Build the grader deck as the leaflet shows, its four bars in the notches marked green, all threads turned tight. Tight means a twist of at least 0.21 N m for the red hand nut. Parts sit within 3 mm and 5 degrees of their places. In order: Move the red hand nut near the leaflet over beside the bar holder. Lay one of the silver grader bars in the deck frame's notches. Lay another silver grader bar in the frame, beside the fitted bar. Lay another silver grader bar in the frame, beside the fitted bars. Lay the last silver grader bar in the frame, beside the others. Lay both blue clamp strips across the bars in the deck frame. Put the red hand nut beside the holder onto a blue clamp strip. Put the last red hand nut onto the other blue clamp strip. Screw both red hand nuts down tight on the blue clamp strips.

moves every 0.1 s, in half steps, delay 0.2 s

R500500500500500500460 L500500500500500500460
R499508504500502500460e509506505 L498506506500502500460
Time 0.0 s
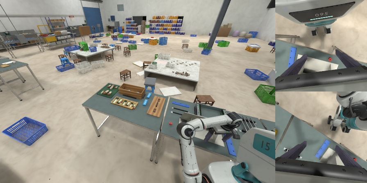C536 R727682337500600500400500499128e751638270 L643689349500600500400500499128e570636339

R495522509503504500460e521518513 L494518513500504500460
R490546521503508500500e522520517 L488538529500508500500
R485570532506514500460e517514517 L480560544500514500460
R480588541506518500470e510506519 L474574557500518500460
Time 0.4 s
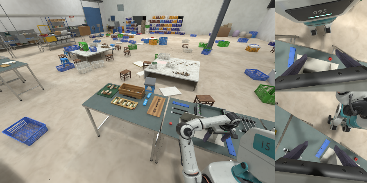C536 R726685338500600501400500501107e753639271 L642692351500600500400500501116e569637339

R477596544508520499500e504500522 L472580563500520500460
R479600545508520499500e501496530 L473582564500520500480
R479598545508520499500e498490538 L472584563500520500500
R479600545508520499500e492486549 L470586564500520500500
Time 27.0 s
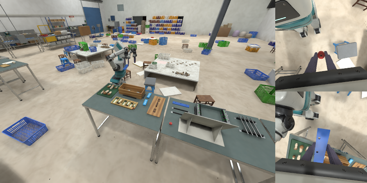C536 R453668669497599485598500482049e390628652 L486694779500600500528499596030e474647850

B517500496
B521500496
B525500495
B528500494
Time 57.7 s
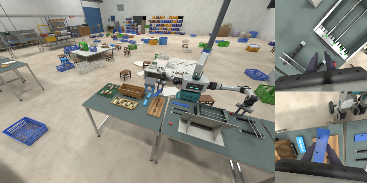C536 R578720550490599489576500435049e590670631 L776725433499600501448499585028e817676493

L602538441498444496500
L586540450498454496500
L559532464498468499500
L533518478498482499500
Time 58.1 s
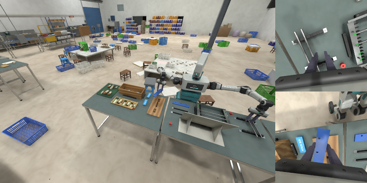C536 R578720551490599489576500435049e590670631 L799730420499600501416499554028e816676492

L512508489
hold
hold
L500500500498500499500
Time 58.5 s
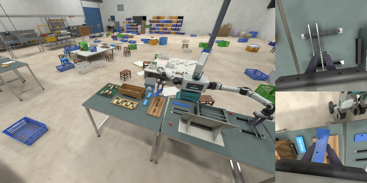C536 R578720550490599489576500435049e590670631 L808735415499600501408499540028e813677489

hold
hold
hold
L500516497
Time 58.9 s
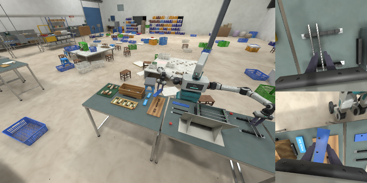C536 R578720551490599489576500435049e590670631 L808735415500600500408500540028e814677489

L500530497
L501536498
L500532500
L500520500
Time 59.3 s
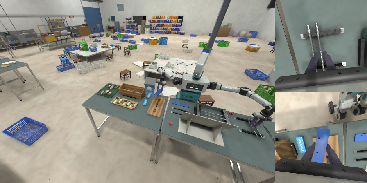C536 R578720550490599489576500435049e590670631 L808739415500600500408500540028e814678489

hold
hold
L500500500500500500472
hold
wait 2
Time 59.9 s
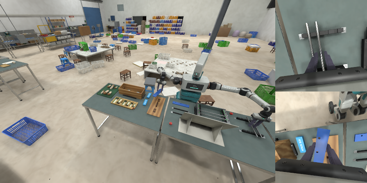C536 R578720550490599489576500435049e590670631 L808743415500600500408500540028e815679489

hold
hold
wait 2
L498482499
L496462502500502500500
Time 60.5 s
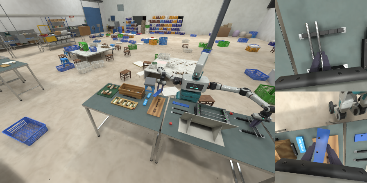C536 R578720550490599489576500435049e590670631 L808743415500600500408500540011e815679489

L480438514500510500500
L460428531500522500500
L437438551501538498500
L418458564503548500500e517492523
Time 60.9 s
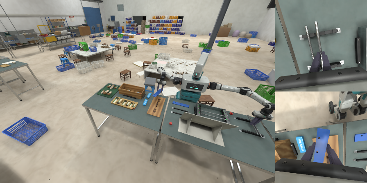C536 R578720550490599489576500435049e590670631 L805733417500600499411500545011e815677490

L408474571503554500500e514492520
L406486574503556500500
L406494574503556500500
L403500574504556501500
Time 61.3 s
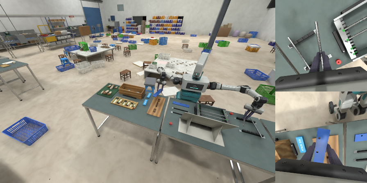C536 R578720550490599489576500435049e590670631 L787724430502600499433502574011e818676495

L403502574504556501500
L403502574503556500500
L403502574503556500500
L403502574503556500500e473468479
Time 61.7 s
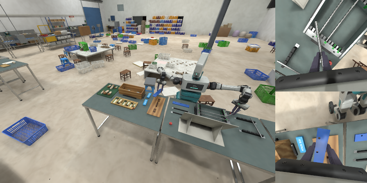C536 R578720550490599489576500435049e590671631 L767724446503600499468501595011e819676496

L401502573503556500500
L404506573503556500500
L411526568503552500500
L420542561503546500500
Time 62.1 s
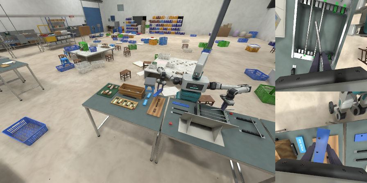C536 R578720551490599489576500435049e590670631 L746724461504600498510501600011e813670491

L442542542503532503500
L465532525503518503500
L485518511502508501500
hold
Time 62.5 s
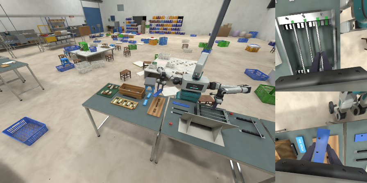C536 R578720550490599489576500435049e590670631 L732731472505600498537500593011e804666484

L499502502
hold
L500500500
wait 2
L500508500
L500516500502500501500e502500501
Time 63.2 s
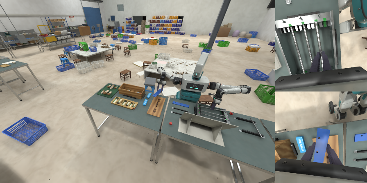C536 R578720550490599489576500435049e590670631 L730733473504600498540500592011e803667483

L501518498
L500514500
L499510502499500502500
L496508502
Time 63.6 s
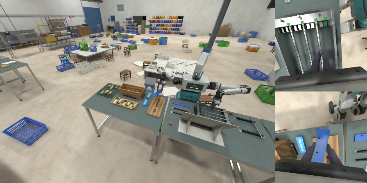C536 R578720550490599489576500435049e590670631 L731736473503600499540500592011e803667483

L499508502500500503500
L500510500503500503500
L500512500502500504500
L500510500502500504500
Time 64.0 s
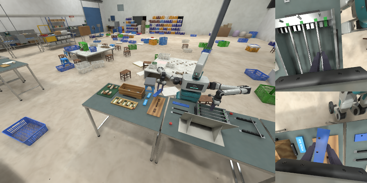C536 R578720550490599489576500435049e590670631 L730738473502600499540500592011e803668483

hold
hold
hold
L501500498500500500510
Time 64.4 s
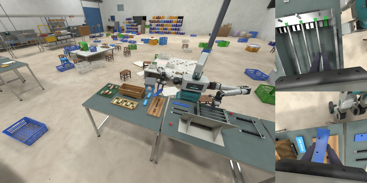C536 R578720550490599489576500435049e590670631 L730740473500600500540500592011e805670483

L501500498500500500507
L500500500
hold
hold
hold
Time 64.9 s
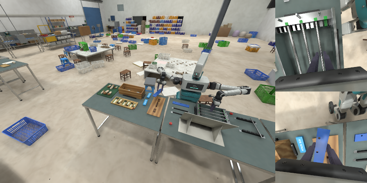C536 R578720550490599489576500435049e590670631 L730740473500600500540500592020e805670483

L500490500
L500472500
L514454491500492500510
L538438472500480500500
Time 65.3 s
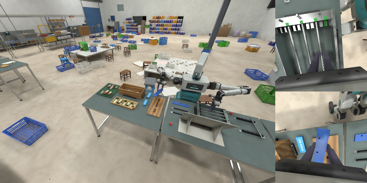C536 R578720550490599489576500435049e590670631 L730738473500600500540500592018e805669483

L565444453500466500500
L587464438500456500500
L599484427500448500500e545526540
L603494425501446498500e538524536
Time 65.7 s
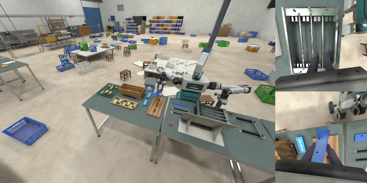C536 R578720551490599489576500435049e590670631 L740727466499600500522500597028e810669488

L603498425500446497500e529524528
L603500425500446497500e521520521
L603502425498446499500
L603502425497446497500
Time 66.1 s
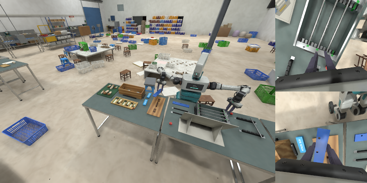C536 R578720551490599489576500435049e590671631 L762725450499600501483499598028e818675496

L603502425498446496500
L604500424500446497500
L603506425500446497500
L601516424497446497500
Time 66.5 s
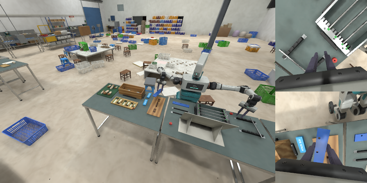C536 R578720551490599489576500435049e590670631 L784725434499600501445499584028e820678497

L597528426497448497500e477490475
L593538430498452496500e468490464
L578538441498460496500e465496461
L555532458498472496500
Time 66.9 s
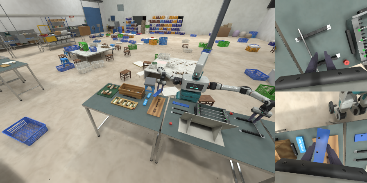C536 R578720550490599489576500435049e590670631 L806729419498600501417498556028e817677493

L530518475497484497500
L511506488
hold
hold
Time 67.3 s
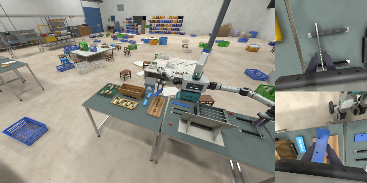C536 R578720550490599489576500435049e590671631 L816735412499600500408499540028e810677486

hold
hold
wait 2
L501516498
L501532498
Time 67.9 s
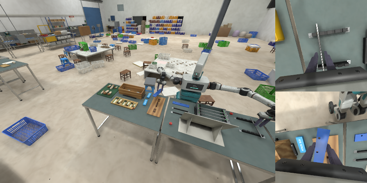C536 R578720550490599489576500435049e590671631 L816735411500600500408500540028e810677486

L501538498
L500532500
L500518500
L500506500
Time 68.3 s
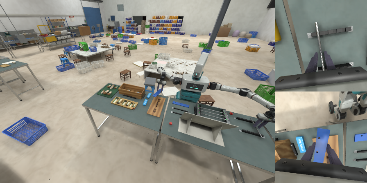C536 R578720550490599489576500435049e590671631 L816741411500600500408500540028e811679486

hold
L500500500500500500472
hold
hold
hold
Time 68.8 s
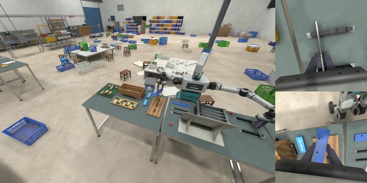C536 R578720550490599489576500435049e590671631 L816743411500600500408500540028e811679486

hold
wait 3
L500484500
L496464502500502500500
L482440514500510500500
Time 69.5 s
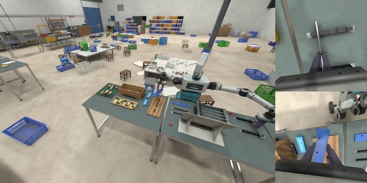C536 R578720550490599489576500435049e590671631 L816742411500600500408500540011e811679486

L465426531501518498500
L442436551503530500500
L424458566503542500500
L416476575503548500500
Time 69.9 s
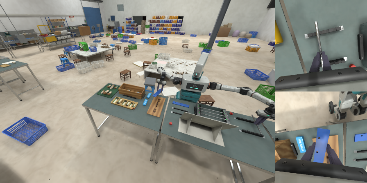C536 R578720551490599489576500435049e590670631 L811729415501600500413501549011e813676489

L412484580503548500500e528510535
L410492578504548501500e519506524
L410498578504550501500e512506516
L410502578504550501500e509502514
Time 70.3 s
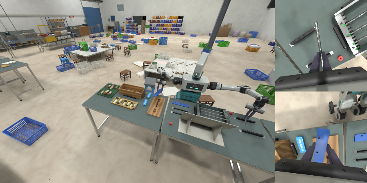C536 R578720550490599489576500435049e590670631 L793724431502600499435502576011e820678497

L410502578503548500500
L409500577502548501500
L409500577503550503500
L409502580504550501500
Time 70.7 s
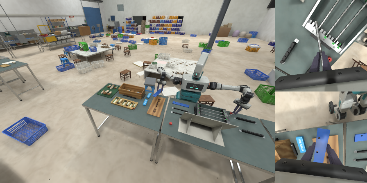C536 R578720550490599489576500435049e590670631 L776724446503600500462502593011e822678500

L409506580503550500500
L409512577503550500500e473468473
L411522574503548500500e465464470
L417532571503544500500
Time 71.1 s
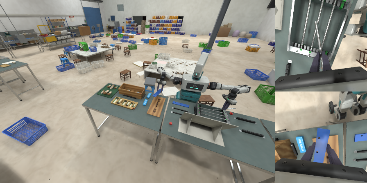C536 R578720550490599489576500435049e590670631 L754725464504600498503502600011e819675497

L424538566504540501500
L442532551503530503500
R500500500 L464522532503520503500
L481510515502510501500
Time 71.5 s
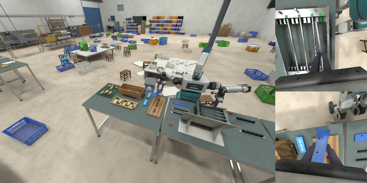C536 R578720551490599489576500435049e590671631 L737731478505600498534500594011e810668489

hold
L497500500502500501500
L500500500
hold
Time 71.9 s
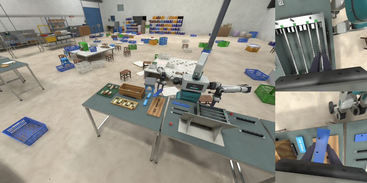C536 R578720550490599489576500435049e590671631 L734733481504600498540500592011e807667486

hold
hold
L500508500
L500518500
L501518498
